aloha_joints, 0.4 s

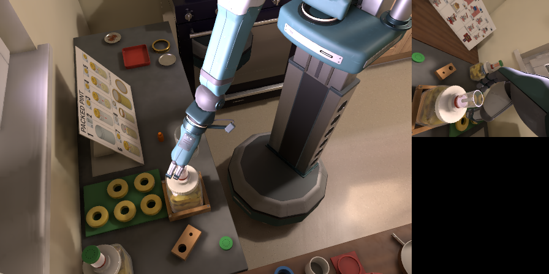R joints -2 51 107 -18 -25, 637 21 1018, 10 -25 -96, 93 37 0, 56, tips 15 12 124, 24 82 126, 6 82 125. Torso joints 870. Base. Camera 869 432 1828, -36 -44 -82, -76 65 -2
[-0.037, 0.894, 1.863, -0.313, -0.431, 0.58, 0.015, 0.012, 0.124, 0.024, 0.082, 0.126, 0.006, 0.082, 0.125, 0.870, 0.000, 0.000, 0.000]

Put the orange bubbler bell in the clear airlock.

[-0.038, 0.804, 1.895, -0.253, -0.431, 0.65, 0.015, 0.008, 0.124, 0.023, 0.085, 0.126, 0.006, 0.085, 0.125, 0.870, 0.000, 0.000, 0.000]
